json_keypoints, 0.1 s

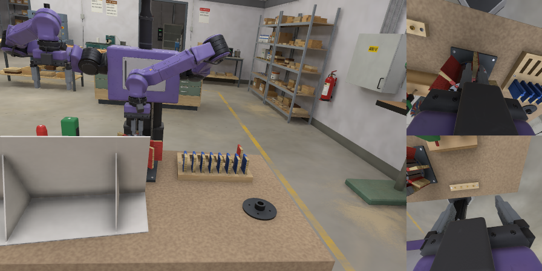R 370 -318 289, 0 0 -100, 0 -100 0, 94. L 398 -20 120, 0 0 -100, 5 100 0, 15. Base. Camera 1401 20 515, -91 21 -36, 18 98 10
{"right": {"points": [369.3, -318.0, 409.0, 369.5, -260.9, 289.1, 369.7, -374.9, 289.0]}, "left": {"points": [398.1, -19.9, 239.9, 399.2, -2.5, 119.9, 397.6, -37.4, 119.9]}, "base": [0.0, 0.0, 0.000]}

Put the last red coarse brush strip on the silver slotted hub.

{"right": {"points": [369.3, -317.8, 409.1, 369.5, -260.7, 289.1, 369.7, -374.7, 289.0]}, "left": {"points": [398.3, -20.1, 250.8, 399.7, 2.9, 130.8, 397.3, -43.1, 130.8]}, "base": [0.0, -0.1, 0.000]}
